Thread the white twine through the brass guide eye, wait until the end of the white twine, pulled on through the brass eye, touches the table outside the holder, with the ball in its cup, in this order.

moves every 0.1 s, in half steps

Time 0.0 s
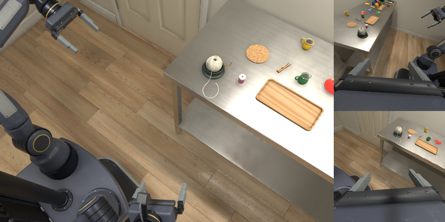C565 R488694282521565573597478492110e404674213 L421684406569557455452489413110e343660365

hold
B503498500
B510492500
B520483500
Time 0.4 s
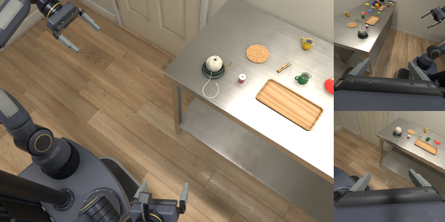C565 R490694282521565573597478492110e406674213 L424683406569557455452489413110e345660365

B531475500
L507500499 B539469501
B546464501
B550460501
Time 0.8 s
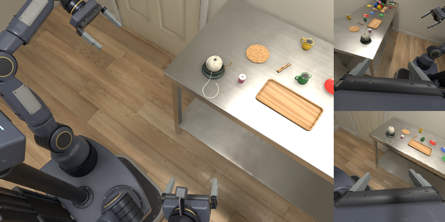C565 R512694285521565573597478492110e425674216 L445684409569557455452489413110e364660367

R502500499 B551459500
B550460500
B548462500
B544465501
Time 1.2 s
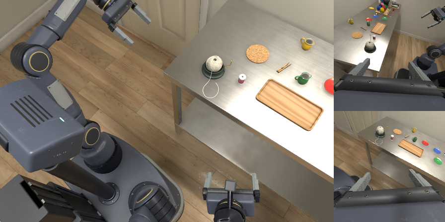C565 R539694288521565573597478492110e452674219 L472684412569557455452489413110e390660370

B536471500
B527478500
B518486500
hold
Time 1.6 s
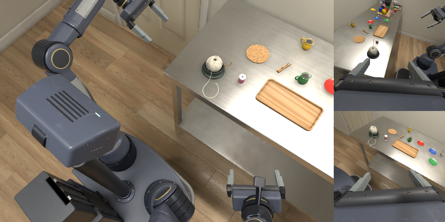C565 R552694289521565573597478492110e467674221 L485684413569557455452489413110e405660372

hold
hold
hold
hold
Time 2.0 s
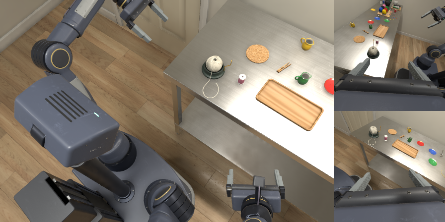C565 R551694289521565573597478492110e468674221 L484684413569557455452489413110e406660372

hold
R500500500500500500492 L502500499500500500494
R502498509497498500500 L516500497499500496500
R505498519494496499485 L536500494498498491488
R509498526494494499500 L568502491496498485500
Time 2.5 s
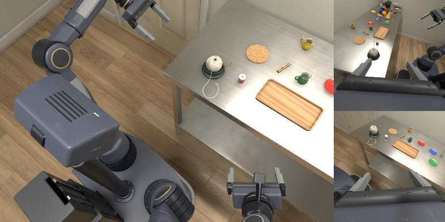C565 R552694291520567572597478494110e469673222 L488684413571555455453489413098e406660373

R512498534492492499479 L592504487494496479494
R514498543489490499500 L607504485492492478500
R516498551489488499494 L613504483491490476493
R518498557489486499500 L613504480490488478500
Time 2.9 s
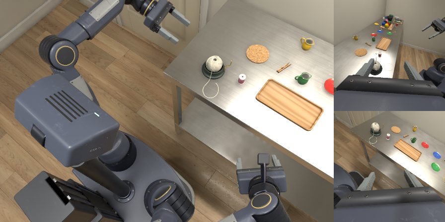C565 R555694300515572568597477502083e478668225 L509685409580541455455491411085e410661377

R518498560489486499493 L613506478489484480494
R518500563489486499500 L613506475490478482500
R518500563492486499495 L611506474490474482493
R516500564492484499500 L606510475489470486500
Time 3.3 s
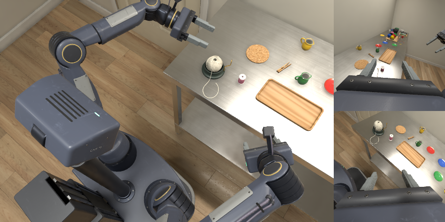C565 R559694313509577563596478514071e490662233 L532686404590527464466489407072e416662380

R515500565493484501494 L600512478488468489494
R515502565493484501500 L593516481490464490500
R513502564496484501495 L581520483491460492494
R513502564496484501500 L570524484492458496500
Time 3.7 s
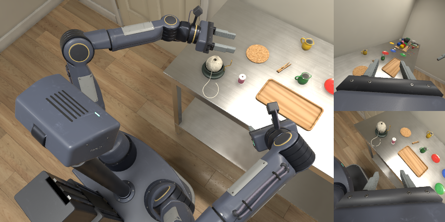C565 R563695327500580559594480527060e504659242 L552690400597518486489483402060e423663382

R511502561497486503494 L554526487493460501496
R508504548498488501500 L536526491494470502500e514534553
R504502533500492500500 L516520495495480504500e501552577
R502500524501494502500 L506510501497484503500e498552574
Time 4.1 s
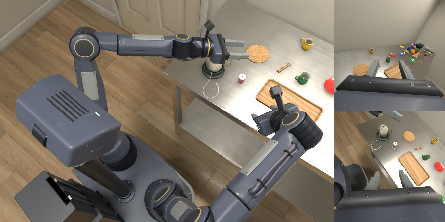C565 R566695337494582558592481535054e512658250 L561696397598520506510479403056e426669391

R501500523501494502500 L506502498497486500500e507542553
R505502522 L509504495497486500500
R503504529500494503495 L509512495497482503495
R505504545501488504500 L508522494497472505500
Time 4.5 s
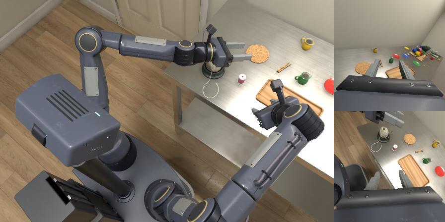C565 R567696342491581558591483539054e516658254 L562697397596521517521477405056e429675398

R508508561501484504490 L505530493494464508491
R511510568502484506500 L500534490492462509500
R510510566503486507494 L492534491493462511495
R509510565505486509500 L484536490494462512500e550500485
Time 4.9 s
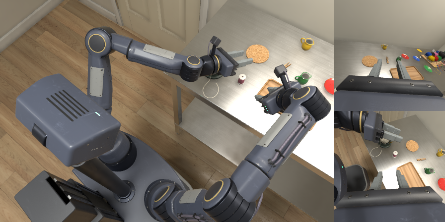C565 R569698356481580557586486548038e527660266 L563704396587529539547475415042e438676397

R507512566506486511495 L479536486493462513497
R507514566507486512500 L473536486494462515500
R508514563507488512494 L466534484494462515496
R509514565509488514500 L462534479493462516500
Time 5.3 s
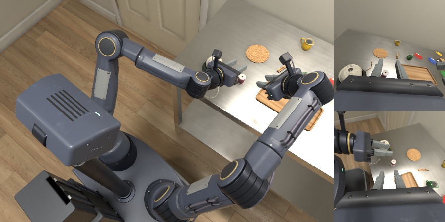C565 R572701369469575558582491556027e537666278 L558712393570539560570478432035e447675392

R509516562510490515500 L458534477492464519496
R507522559510490515500 L453534471492464519500
R503522552510492515500 L450534471492464519500
R499524547510494515500 L452536472492464519500
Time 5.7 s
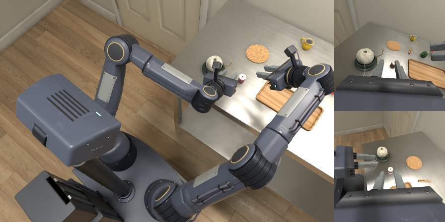C565 R574705382457567560579496562027e546674290 L549719388548550573587485453031e456675386

R497526544509494514500 L458542480492466519500
R492528535508496509500 L470552491493472516500
R487526526506498508500 L481560505491476515500
R485522517505500506500 L489564514493480513500
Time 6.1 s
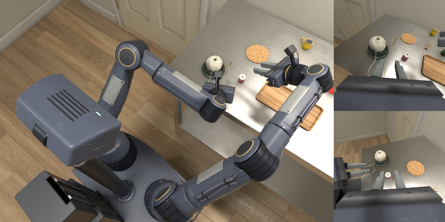C565 R573711389450560562577499564027e550680295 L542730386525558577596494473031e464678383

R487520513502500506500 L493560516494484512500
R491514508501500504500 L497546513496488508500e528530509
R492510506503498503500 L498528507498492504500
hold
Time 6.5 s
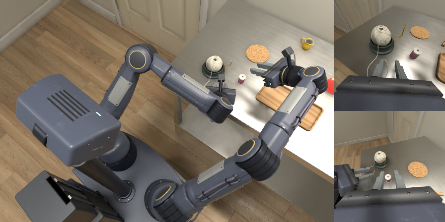C565 R572715391447557563576500564027e551682295 L542740389514561578598500482031e470683384

R496500501500500500500
L497498500
hold
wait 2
R496496498 L497496500
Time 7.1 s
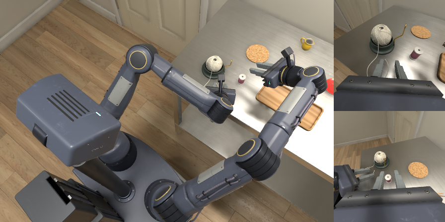C565 R571715392447557563576500564027e551682295 L542740389514561578598500482031e470683384

hold
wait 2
L497500500500500500495
L497504500
L497508503500500500490
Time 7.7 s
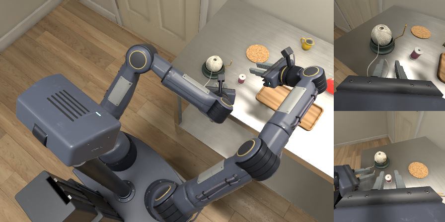C565 R571715391447557563576500564027e551681295 L542740389514561578598500482031e470683384

L497510503
L497510500500500500486
L497510500
L497508500
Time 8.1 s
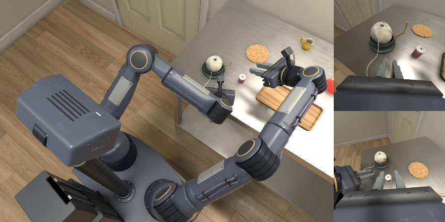C565 R571715391447557563576500564027e551681295 L542743389514561578598500482017e470684384

L497508500
L499506498
L499506498
L497498500
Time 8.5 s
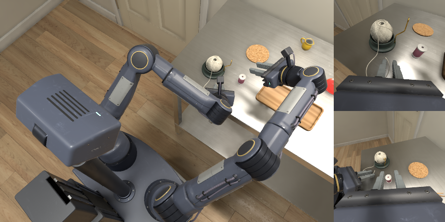C565 R571715391447557563576500564027e551681295 L541744389514561578598500482017e471685385

hold
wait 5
L500500500499500498483
hold
hold
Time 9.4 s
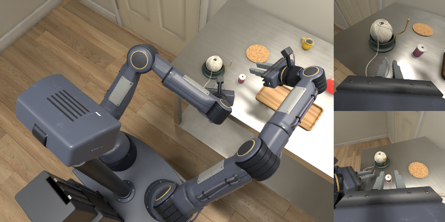C565 R571715391447557563576500564027e551681295 L542744389514562577598500482017e471685385

hold
hold
hold
hold
hold
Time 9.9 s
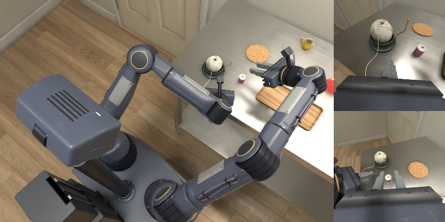C565 R571715391447557563576500564027e551681295 L542744389514562577598500482000e471685385

L497488500502502499500
L497476500502506499500
L498458501503514497500
L498446501505520496500
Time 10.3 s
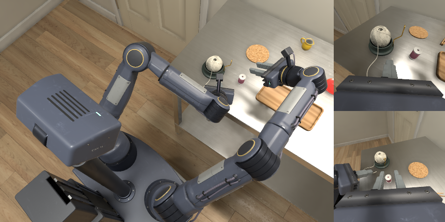C565 R571715391447557563576500564027e551681295 L542738389520560577597499476000e468682385

L500440503506526492500
R497498500500500500497 L499440506508532491500
L498446510508534491500
L499450511508536491500
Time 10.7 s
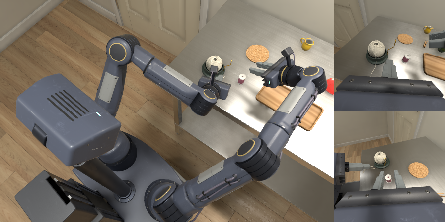C565 R571715391447557563576500564027e551681295 L542727391540555573589495455000e456675387

L500456516508536491500
L500460518508536491500
L498470523508536491500
L497480525508538491500e426496519
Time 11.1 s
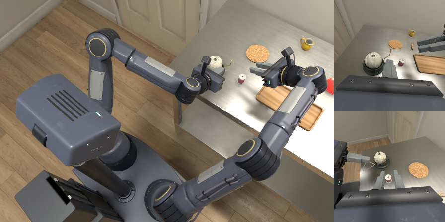C565 R571715392447557562576500564024e551681295 L542720395562547563574493433000e440671390

R496502501 L500490526508536491500
R491504505 L500496528508536491500
R485508507 L500498531510536490500
R478512510 L498498530510536490500
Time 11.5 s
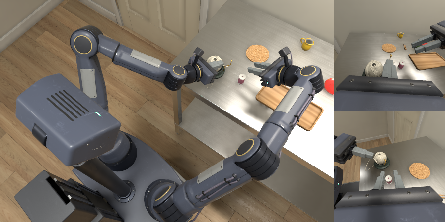C565 R569716393447557562576500564024e551681295 L543719401579539547554494416000e426671394

R476516512 L500498528508536491500
R474516513 L498498530508538491500
R476516515 L501500530508538491500
R476516515 L504502527508536491500
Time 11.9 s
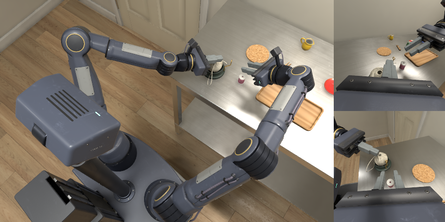C565 R564720396447557562576500564024e550680296 L543719407591532527530496405000e416675398

R477516513 L507504525508532491500
R476514512 L508506522508530494500
R482510510 L507504515506522495500
R488506504 L505502509505516496500
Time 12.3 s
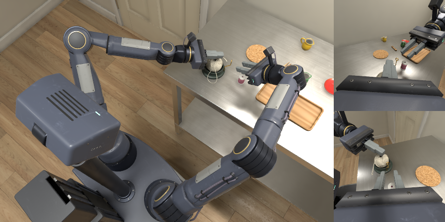C565 R560723399447557562576500564024e549680297 L545721411596527511511500401000e413683406

hold
hold
L499498496499500498500
hold
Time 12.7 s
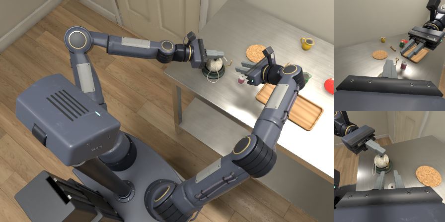C565 R560723399447557562576500564024e549680297 L545721412596526508509500400000e413685407

hold
hold
hold
hold
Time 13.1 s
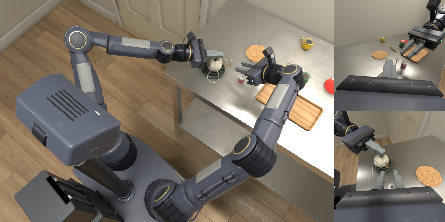C565 R560723399447557562576500564024e549680297 L545721412596526509509500400000e413685407

L500498497
R500498497
hold
hold
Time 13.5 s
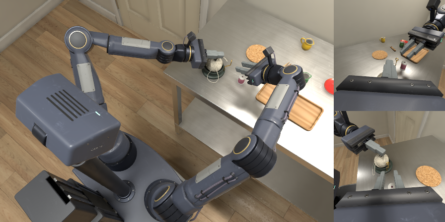C565 R560723399447557562576500564024e549680297 L545721412596526509509500400000e413685407

hold
L500498497500494500500
L500496497500486500500
L503494495500476500500
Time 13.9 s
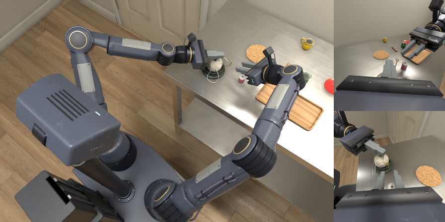C565 R560723399447557562576500564024e549680297 L545720412595526515516500401000e413685407

L505494496501470502500
L503494497500474500500
L500494497502480499500
L499496498502488499500
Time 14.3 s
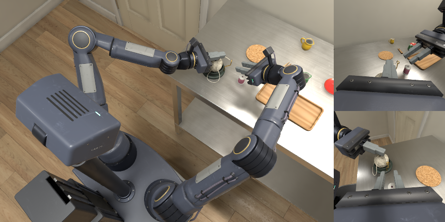C565 R560723399447557562576500564024e549680297 L546719411592525531532500405000e418683406

L500498497
hold
hold
hold
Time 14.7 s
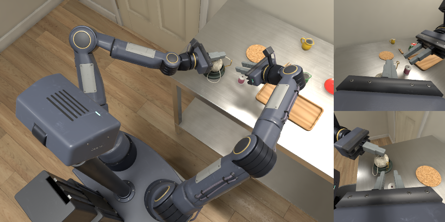C565 R560723399447557562576500564024e549680297 L546720411591525532533500406000e419683406

hold
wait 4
L501498494
L502498493
L505500493
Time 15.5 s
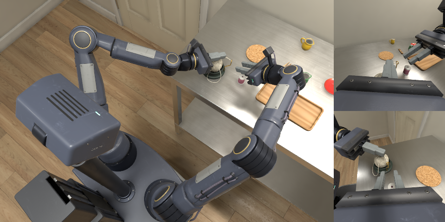C565 R560723399447557562576500564024e549680297 L547719410591525532533500406000e419683406

L506500495
L508500494
L506502492
L506502492
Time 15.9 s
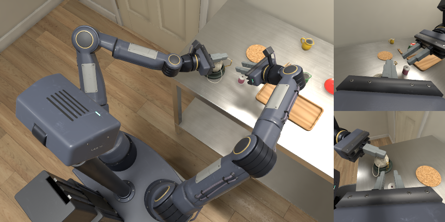C565 R560723399447557562576500564024e549680297 L548720409591525532533500406000e421683407

L508502494
L509502492
L511504491
L509502492
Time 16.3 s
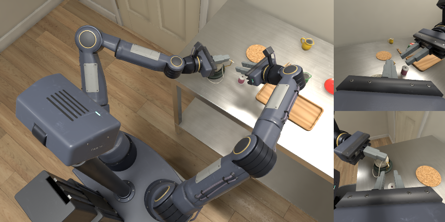C565 R560723399447557562576500564024e549680297 L550721408591525532533500406000e424685407

L508500494
hold
hold
hold
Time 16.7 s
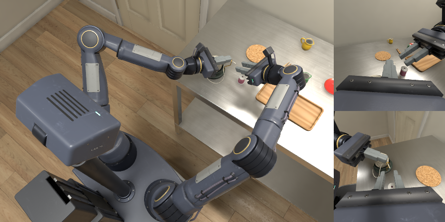C565 R560723399447557562576500564024e549680297 L551721407591525532533500406000e425685408

R497500500505498493500
R495500504508494488497
R495502507513490481500
R495502509518488478500
